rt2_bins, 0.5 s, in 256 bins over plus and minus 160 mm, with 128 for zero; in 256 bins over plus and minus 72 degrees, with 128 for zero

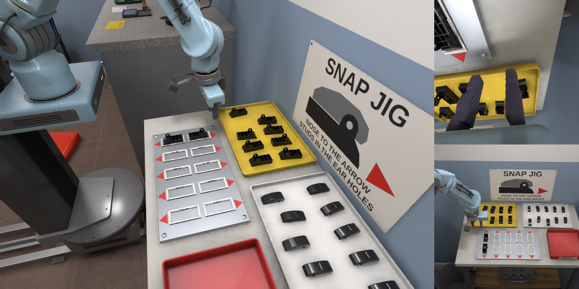R 541 -243 57, 8 1 -100, -6 100 0, 31. Camera 431 -810 442, 16 72 -68, 97 -23 -2

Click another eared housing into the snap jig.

0 187 152 129 127 128 132 145
